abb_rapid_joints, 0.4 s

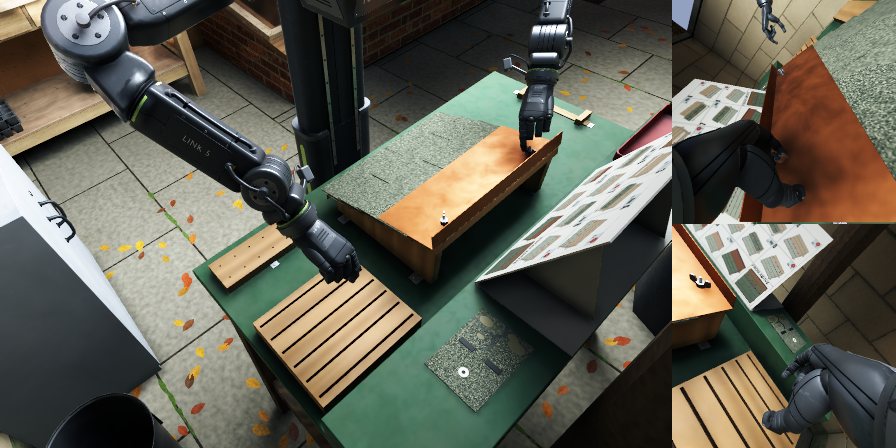R joints 86 93 -129 117 38 -19 40, 370 -384 1000, -1 1 -100, 96 29 0, 29, tips 12 10 104, 13 68 105, 5 36 62, -8 34 56, -18 33 50. L joints 41 66 -88 118 37 -22 2, 373 165 960, 18 -1 -98, -40 91 -8, 27, tips 13 -13 104, 12 -68 105, 5 -36 62, -8 -34 55, -18 -32 50. Torso joints 925. Base. Camera 724 -628 1625, -53 38 -76, 65 76 -8
T_ROB_R: MoveAbsJ [86.3,92.8,-129.4,117.1,38.5,-18.7,39.8], vmax, fine, tool0;
T_ROB_R: g_MoveTo 29.4;
T_ROB_R: Set_thumb [12.2,10.2,104.4];
T_ROB_R: Set_index [12.8,68.1,105.2];
T_ROB_R: Set_middle [5.4,36.3,62.5];
T_ROB_R: Set_ring [-8.4,33.6,55.5];
T_ROB_R: Set_little [-17.5,33.0,49.8];
T_ROB_L: MoveAbsJ [41.4,65.6,-87.9,118.3,37.3,-22.3,2.5], vmax, fine, tool0;
T_ROB_L: g_MoveTo 26.8;
T_ROB_L: Set_thumb [12.9,-12.8,104.4];
T_ROB_L: Set_index [12.2,-68.0,105.3];
T_ROB_L: Set_middle [5.0,-36.4,62.2];
T_ROB_L: Set_ring [-8.2,-33.9,55.2];
T_ROB_L: Set_little [-17.9,-32.5,49.8];
Set_torso [924.7];
Set_base [0.0,0.0,0.0];

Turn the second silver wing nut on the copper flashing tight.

T_ROB_R: MoveAbsJ [86.4,92.8,-129.4,117.5,37.7,-19.1,40.6], vmax, fine, tool0;
T_ROB_R: Set_thumb [12.2,10.3,104.4];
T_ROB_R: Set_index [12.8,68.2,105.2];
T_ROB_R: Set_middle [5.4,36.1,61.6];
T_ROB_R: Set_ring [-8.5,33.5,54.8];
T_ROB_R: Set_little [-17.3,33.0,50.0];
T_ROB_L: MoveAbsJ [42.5,67.3,-89.1,117.5,39.5,-20.2,0.4], vmax, fine, tool0;
T_ROB_L: g_MoveTo 12.0;
T_ROB_L: Set_thumb [12.9,-12.9,104.4];
T_ROB_L: Set_index [13.8,-44.5,100.3];
T_ROB_L: Set_middle [5.0,-36.9,62.7];
T_ROB_L: Set_ring [-8.3,-34.4,54.9];
T_ROB_L: Set_little [-17.8,-32.5,49.8];
Set_base [0.1,0.0,0.0];
